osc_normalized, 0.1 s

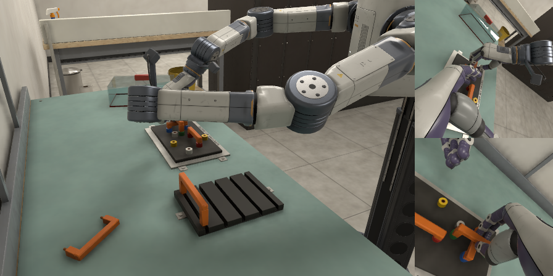R 676 68 65, 3 2 -100, 86 50 4, 7, tips 16 36 123, 24 58 125, 6 58 124, -10 43 56, -22 42 51. L 604 223 170, -70 -66 -27, -71 64 29, 96, tips 15 20 119, 21 -114 120, 4 -114 121, -12 -115 117, -28 -111 97. Base. Camera 481 1031 470, 9 -89 -44, -100 -10 -1

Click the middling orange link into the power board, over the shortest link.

[0.002, -0.005, -0.007, 0.000, 0.000, 0.000, 1.00, -0.019, -0.050, 0.068, 0.007, 0.039, 0.025, 0.005, 0.034, 0.027, 0.000, 0.000, 0.000, 0.000, 0.000, 0.000, -0.002, 0.001, 0.002, 0.000, 0.000, 0.000, -1.00, 0.000, 0.000, 0.000, 0.000, 0.000, 0.000, 0.000, 0.000, 0.000, 0.000, 0.000, 0.000, 0.000, 0.000, 0.000, 0.000, 0.000, 0.000]
